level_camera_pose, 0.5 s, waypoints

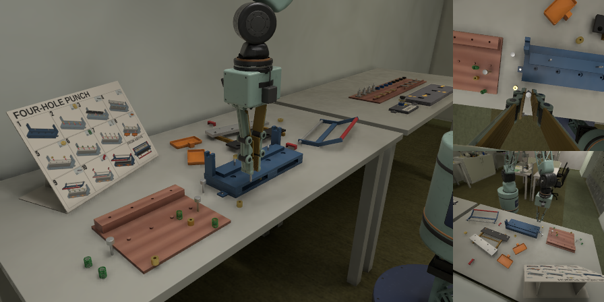R 62 383 829, 1 100 0, 70 0 71, 15. Base. Camera 486, 0 39 92, 100 0 0
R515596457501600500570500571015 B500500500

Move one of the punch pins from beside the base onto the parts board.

R465593455500600500570500571011
